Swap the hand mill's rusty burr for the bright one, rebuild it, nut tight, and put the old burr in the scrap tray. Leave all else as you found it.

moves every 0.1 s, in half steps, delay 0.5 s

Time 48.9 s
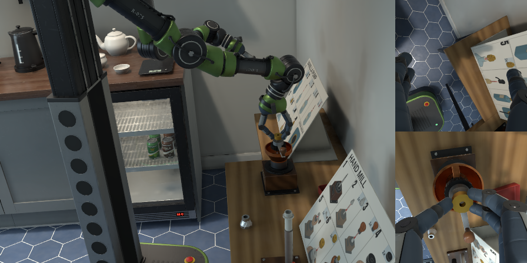C527 R554692613511599501599489504019t500481644i512517646m488518646e486603593 L541684756541591510578470446126t500575645i512426647m488426647e451629692

R498496496t500530484i500476489m500475488
Rt500525489i500481492m500479491
Rt500523490i500482493m500481492
Rt500526488i500479492m500478491
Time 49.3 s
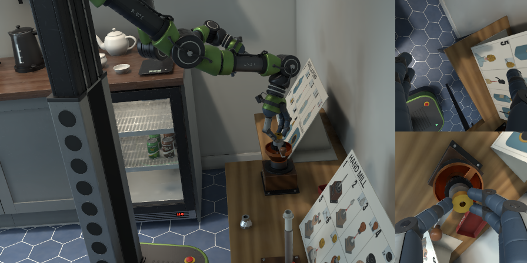C527 R554691613508599508570489570018t500482644i512517646m488518646e484604596 L541684756541591510578470446126t500575645i512426647m488426647e451629692

Rt500531484i500475489m500474488
Rt500532482i500474487m500473487
R497498497500506500500
R497496497500544500500t500532483i500474488
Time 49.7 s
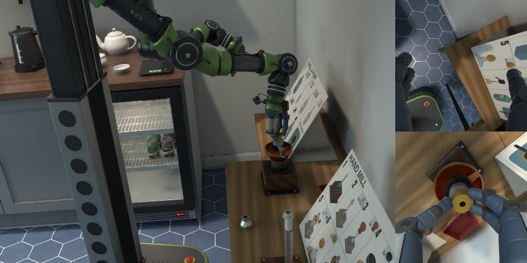C527 R554691612506599509558490581019t500481644i512517646m488518646e483606597 L541684756541591510578470446126t500575645i512426647m488426647e451629692

R496496499500588500500
R497496500500622500500
R496496502500638500500
R497496500500646500500
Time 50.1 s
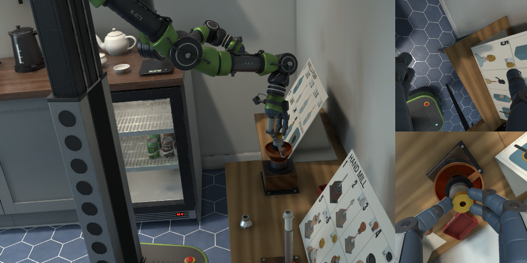C527 R554691612506599509558490581019t500482644i512517646m488518646e482606597 L541684756541591510578470446126t500575645i512426647m488426647e451629692

R497496500500648500500
R497496500502648501500
R497494500502642501500
R494478501502606501500
